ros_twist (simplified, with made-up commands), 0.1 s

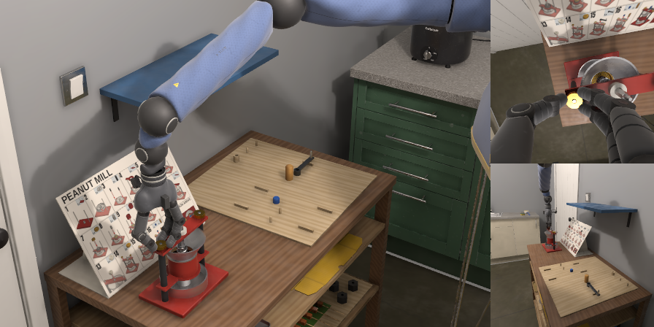R 949 -10 1006, 0 0 -100, -74 -67 0, 17, tips 0 -20 176, 15 18 178, -15 22 178. Base. Camera 714 1522 2129, 1 -86 -51, -100 0 -1

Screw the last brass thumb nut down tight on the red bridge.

twist: {linear: {x: 0.003, y: -0.006, z: -0.004}, angular: {x: -0.01, y: 0.01, z: -2.06}}
gripper: {position: 0.003}
thumb: {thumb_x: 0.000, thumb_y: 0.000, thumb_z: 0.000}
index: {index_x: 0.000, index_y: 0.000, index_z: 0.000}
middle: {middle_x: 0.000, middle_y: 0.000, middle_z: 0.000}
cmd_vel: {linear: {x: 0.000, y: 0.000}, angular: {z: 0.00}}
